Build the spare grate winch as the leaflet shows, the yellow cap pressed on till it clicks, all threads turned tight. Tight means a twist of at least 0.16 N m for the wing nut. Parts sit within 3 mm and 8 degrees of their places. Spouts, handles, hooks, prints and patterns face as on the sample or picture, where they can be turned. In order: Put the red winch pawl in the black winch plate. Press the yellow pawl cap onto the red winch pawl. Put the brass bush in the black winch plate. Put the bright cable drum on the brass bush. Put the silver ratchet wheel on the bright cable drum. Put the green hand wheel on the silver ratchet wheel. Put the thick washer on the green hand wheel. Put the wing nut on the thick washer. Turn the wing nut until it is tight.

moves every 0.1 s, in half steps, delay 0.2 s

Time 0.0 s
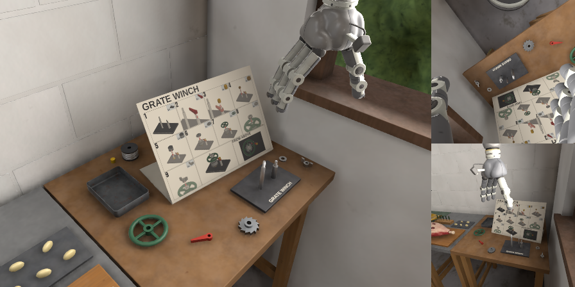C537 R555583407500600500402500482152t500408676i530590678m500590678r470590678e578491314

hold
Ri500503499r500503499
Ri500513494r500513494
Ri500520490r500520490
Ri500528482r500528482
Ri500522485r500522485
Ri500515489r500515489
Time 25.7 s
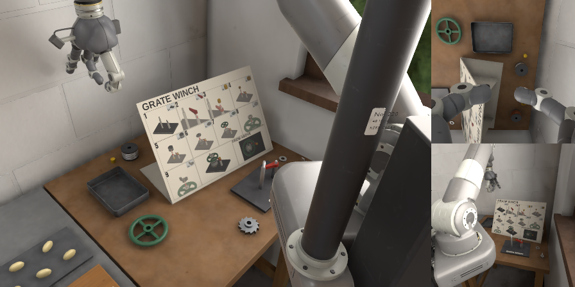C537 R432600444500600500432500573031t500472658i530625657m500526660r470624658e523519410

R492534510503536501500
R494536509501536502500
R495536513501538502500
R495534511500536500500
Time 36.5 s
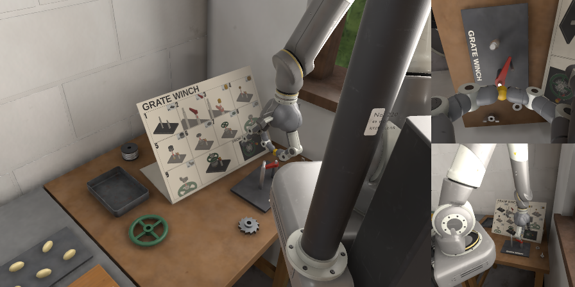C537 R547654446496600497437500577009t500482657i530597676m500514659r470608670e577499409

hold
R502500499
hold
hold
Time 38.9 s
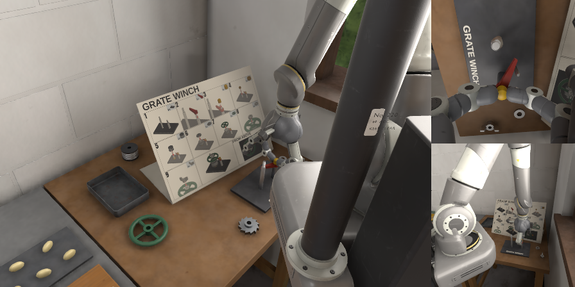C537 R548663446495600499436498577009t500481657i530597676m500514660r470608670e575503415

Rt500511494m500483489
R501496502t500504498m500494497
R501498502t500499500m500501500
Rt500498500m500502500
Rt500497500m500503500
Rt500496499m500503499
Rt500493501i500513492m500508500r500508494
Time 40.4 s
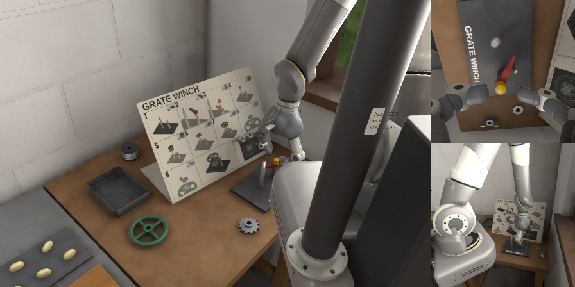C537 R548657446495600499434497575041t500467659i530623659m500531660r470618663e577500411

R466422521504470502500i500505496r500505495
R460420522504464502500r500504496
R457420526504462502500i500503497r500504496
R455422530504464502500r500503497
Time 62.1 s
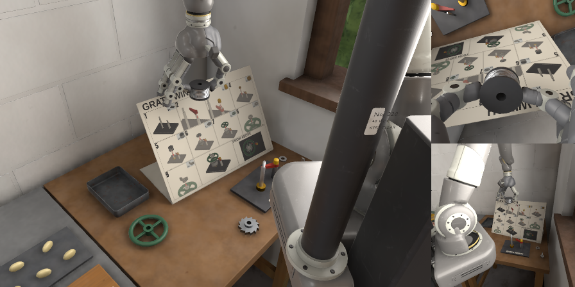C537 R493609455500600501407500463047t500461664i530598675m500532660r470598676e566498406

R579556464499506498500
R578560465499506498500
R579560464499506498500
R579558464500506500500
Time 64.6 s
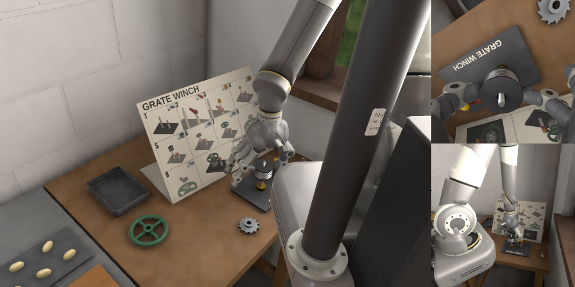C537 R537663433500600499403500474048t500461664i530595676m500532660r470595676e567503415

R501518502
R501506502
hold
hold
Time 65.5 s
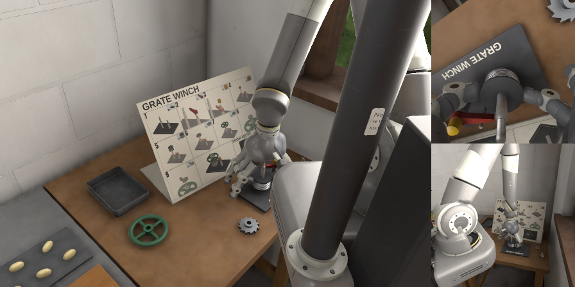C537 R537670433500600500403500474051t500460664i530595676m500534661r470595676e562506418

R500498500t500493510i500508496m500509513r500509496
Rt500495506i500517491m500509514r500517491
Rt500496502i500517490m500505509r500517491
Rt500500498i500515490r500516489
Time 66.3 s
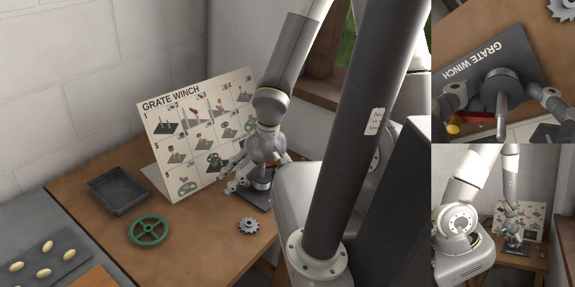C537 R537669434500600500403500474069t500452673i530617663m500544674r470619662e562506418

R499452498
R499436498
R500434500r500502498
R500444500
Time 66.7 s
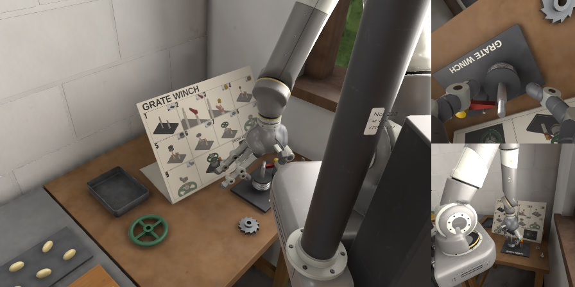C537 R537659433501600501403501474066t500454671i530624657m500544674r470622659e570500411

R500462500
R500476500
hold
R500498500
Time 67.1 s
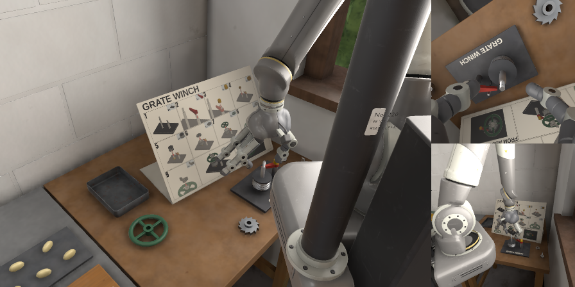C537 R537650433500600500403501474066t500454671i530624657m500544674r470623659e575495402

hold
hold
B495500499
B483500499
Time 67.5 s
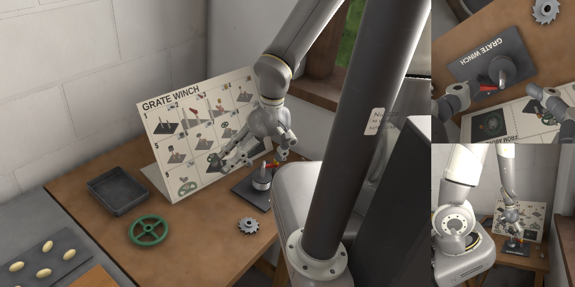C537 R537650433501600500403501474066t500454671i530624657m500544674r470623659e575495402

R501498497 B468500504
B458499512
Rm500500499 B456498514
B463498512
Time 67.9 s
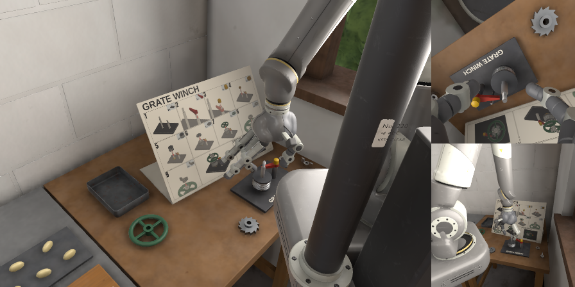C537 R539650422500600500403500476066t500454671i530624657m500544674r470623659e577495390

B477498509
hold
hold
hold
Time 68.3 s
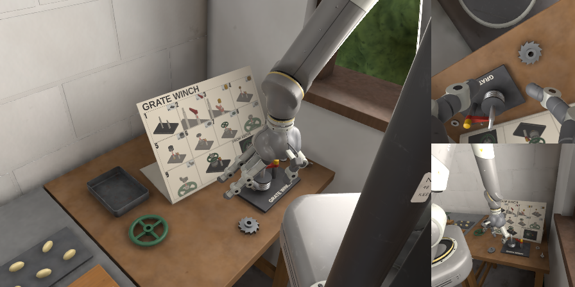C537 R538649410500600500403501474066t500454671i530624657m500544673r470623659e576495379

hold
hold
hold
hold
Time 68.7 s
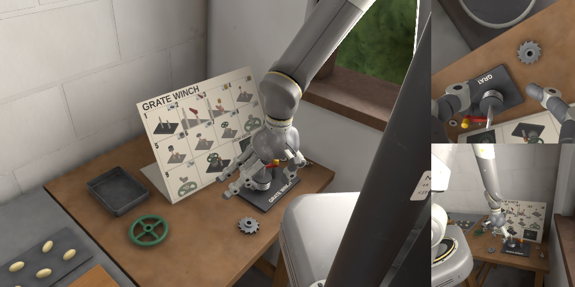C537 R538650410501600500403501474066t500454671i530624657m500544673r470623659e576495379

hold
hold
hold
R499494498t500504494m500495492r500502498 B500500500
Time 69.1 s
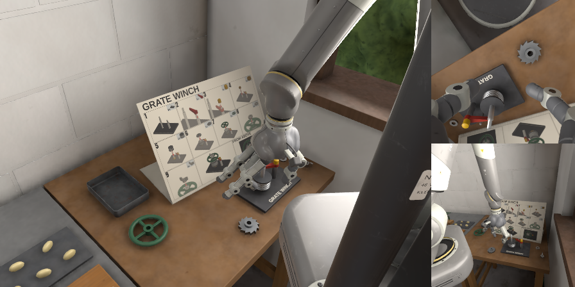C537 R538650411501600500403501474066t500454671i530624657m500544673r470623659e576495379

R497490495500498500500t500505492
R489504488500496500500t500505492m500495492
R481524482500496500500m500497495
R469548475500494500500t500502497
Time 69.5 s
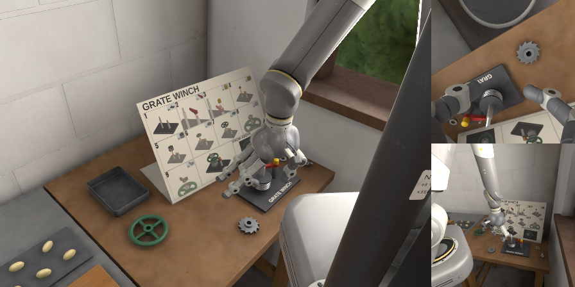C537 R537649410500600500404501473057t500458666i530624657m500539666r470622659e576494378

R463562467500490500500t500501497
R465568466500490500500t500500501m500498499r500502498
R470566470500492500500t500497504m500500499
R477558477500494500500t500500501m500499500
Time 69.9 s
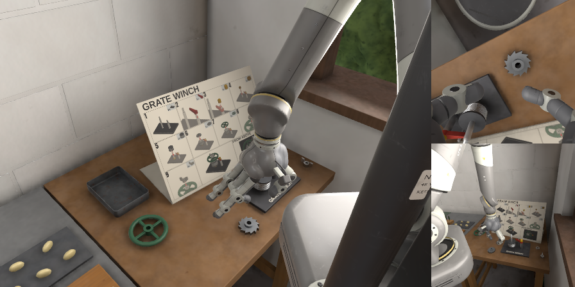C537 R529662403501600500406501467051t500462660i530624657m500536662r470622659e563501388

R483548482501496502500t500501498m500501500r500504496e434530513
R491534490
R498520497500498500500
R500508500r500503497
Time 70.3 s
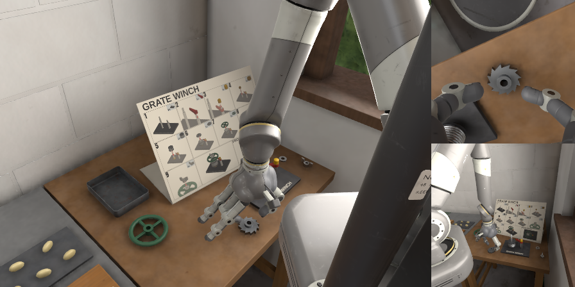C537 R525673399500600500407500464051t500462661i530624657m500536662r470622660e548508392

hold
hold
hold
R500506500r500503497
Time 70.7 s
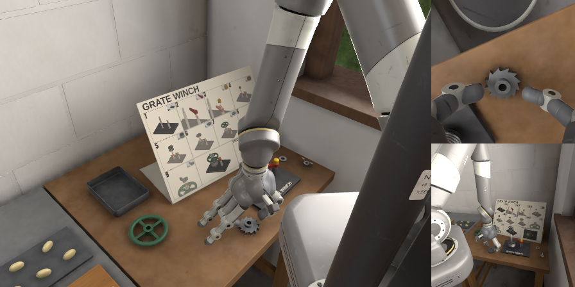C537 R525674399501600500407500463051t500462660i530624657m500536662r470621661e547509393

R500514500
R500522500
R500526500r500503497
R500520500
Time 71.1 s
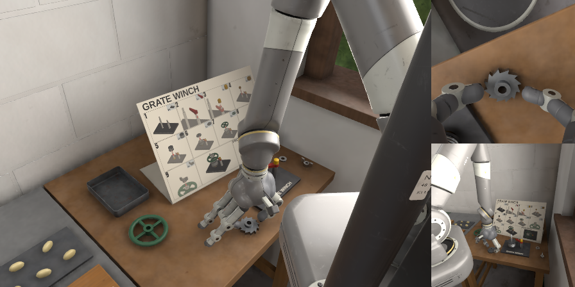C537 R525677399501600499407500463051t500462660i530624657m500536662r470620662e543511393

R498512501r500503497
Rr500499500
Rt500500501m500500501r500501499
Rr500505496
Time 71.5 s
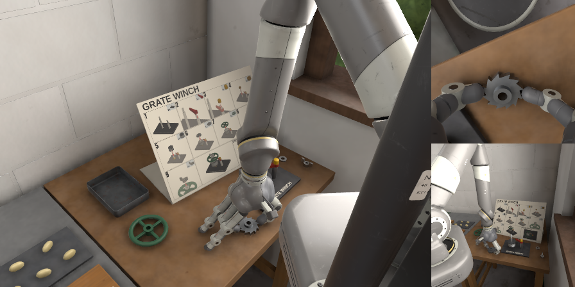C537 R525680399500600500407500463051t500462660i530624657m500536661r470618663e539513393

Rr500506494
Rt500501500m500496499r500508492
Rm500495499r500505495
hold
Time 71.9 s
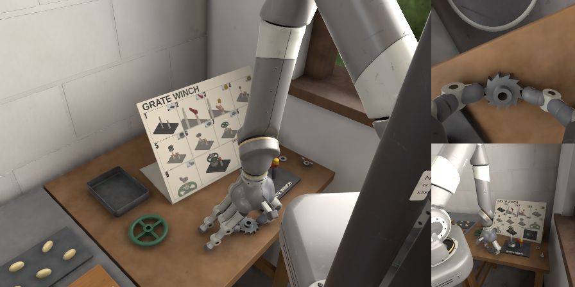C537 R525680399500600500407500463050t500462660i530624657m500535661r470620661e539513393

R500504500t500504499m500496499r500504496
Rt500510497i500495504m500487495r500501499
R500504500500500500500t500515495i500493506m500479491r500497502
Rt500516494i500493506m500477490r500494505
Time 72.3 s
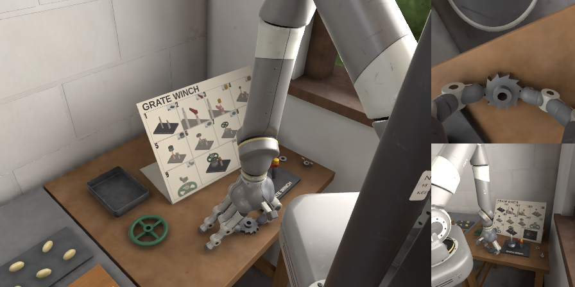C537 R525680399501600500407500463046t500463659i530624658m500533660r470620661e538513393

Rt500516493i500492506m500476489r500492506
R503500501i500492506r500492506
R503488501i500492506r500492506
R504474502i500492505r500492506
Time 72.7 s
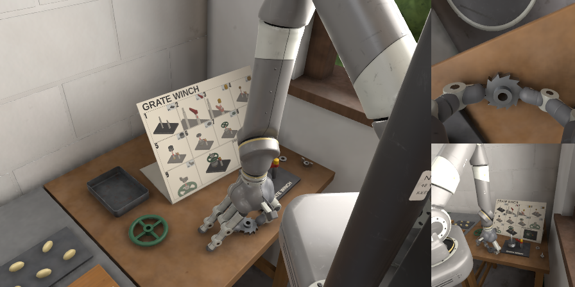C537 R525680399499600500407499463045t500464659i530616664m500533660r470616664e538513393

R505454511501504497500i500492505r500494504
R507436522502506499500i500492505r500497502e581458489
R512426540500510500500i500492505e583454476
R516422557500516500500i500492504r500498501e582460471
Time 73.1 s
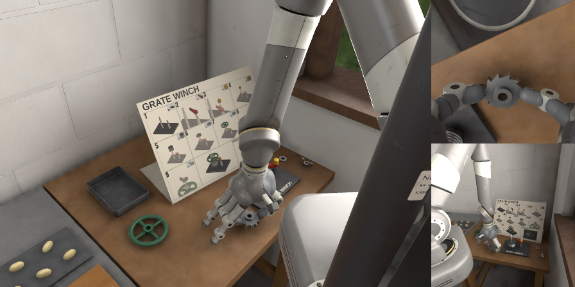C537 R526670401500600501406501465045t500464659i530606671m500533660r470608670e552506392

R520424569500520500500e579468474
R523428574498520501500e566476477
R525438577498520501500i500496502r500497501e551486483
R526448579499518498500e538494492
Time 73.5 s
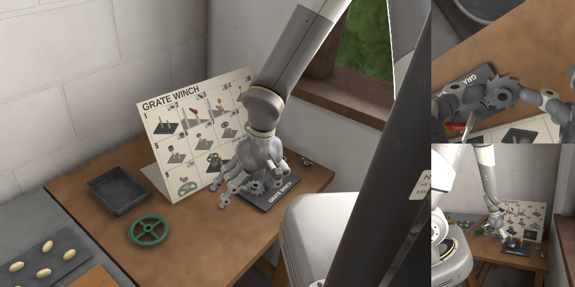C537 R530654415500600500402500479045t500464659i530598675m500533660r470606671e569498385

R525468570499516498500r500496502
R523488559500514500500r500494503
R517504539
R508512519502504499500
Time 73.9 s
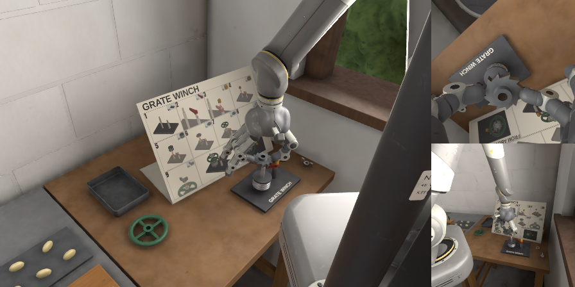C537 R536646431500600499400500491045t500464659i530595676m500533660r470601673e575498386

R502510506r500496501
hold
hold
R502508499
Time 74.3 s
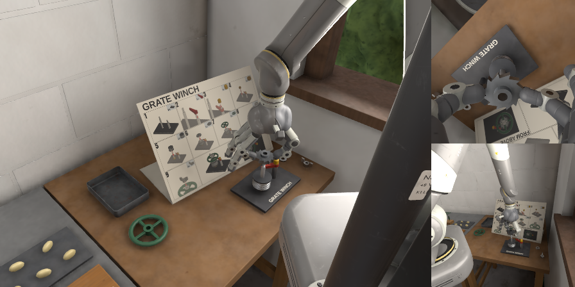C537 R537648433501600500400501493045t500464659i530595676m500533660r470595676e575500388

R502518499
R502530499
R502536499
R502536499
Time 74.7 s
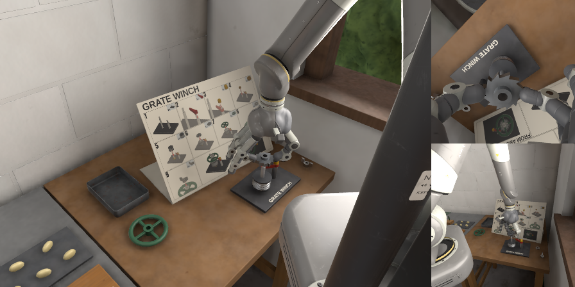C537 R537652433501600500400501493045t500464659i530595676m500533660r470595676e574502391

R500532500
R501536502
R500538500
R502530499
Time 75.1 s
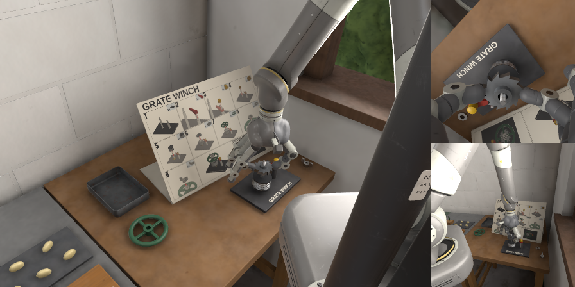C537 R537660433501600500400501493045t500464659i530595676m500533660r470595676e571506397

R502518499
hold
hold
R502500499
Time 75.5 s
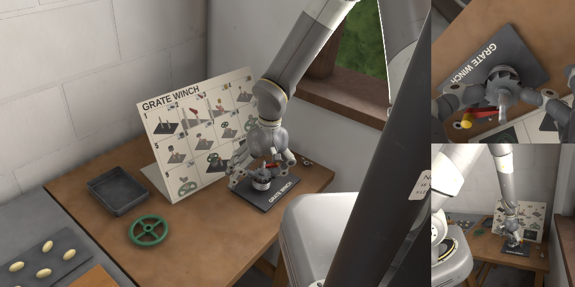C537 R537665433501600500400501493045t500464659i530595676m500533660r470595676e569509400

hold
Rt500512495m500482492
Rt500504498m500493498
R500498500t500499501m500501500
Rt500498504m500502500
Rt500498504m500502501
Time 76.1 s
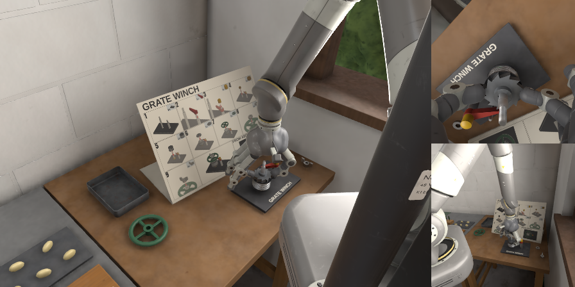C537 R537665433501600500400501493046t500464658i530595676m500533660r470595676e569509400

hold
R500496500t500499502i500502499m500502503r500502499
R500488500
R500482500t500501499i500508496r500508496
R500486500t500500498i500517490m500500501r500515492
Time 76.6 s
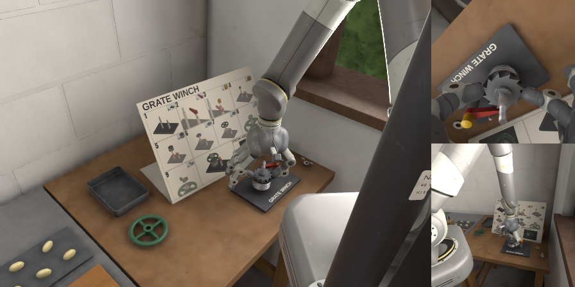C537 R537664433501600500400501493052t500461663i530596676m500536662r470595675e570508399

R500494500i500519489r500522487
Ri500518488r500518488
Ri500513490r500514490
R500498500t500503497i500508493m500496496r500509493
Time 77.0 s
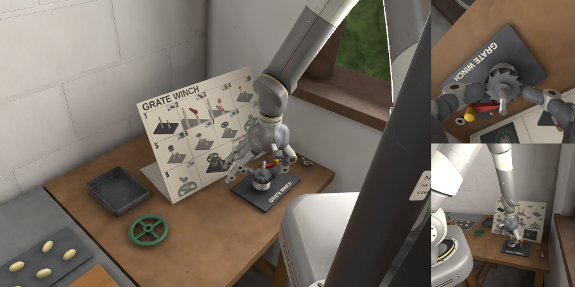C537 R537662433501600500400501493052t500461662i530614666m500537664r470613666e571507398

R500488500t500505496m500495496
R500474500t500504497
R500460500i500504496m500496499
R499454498
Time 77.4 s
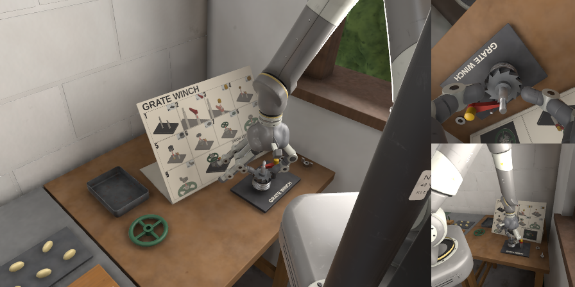C537 R537661433501600500400501493047t500463659i530621661m500534661r470625657e571506397

R488462482t500501500m500498500
R474476465t500498502
R449494450t500502500i500503497
R429508442t500502500
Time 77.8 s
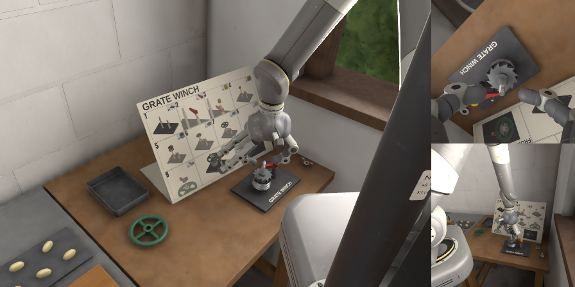C537 R535651431501600500400501493041t500466658i530620661m500530660r470625657e572500389

R417516448i500503497
R411522457i500503497
R407524462498498501500i500503497
R407526462i500503497
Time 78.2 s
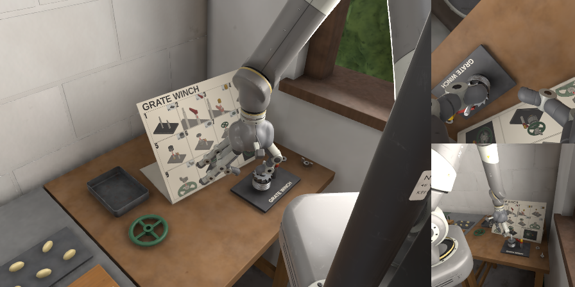C537 R519653419501600500400501493040t500467658i530619662m500530660r470625657e560502388

R408524460501498502500i500503497
R407524462501498502500
R407524462i500505496
R407526462500498500500
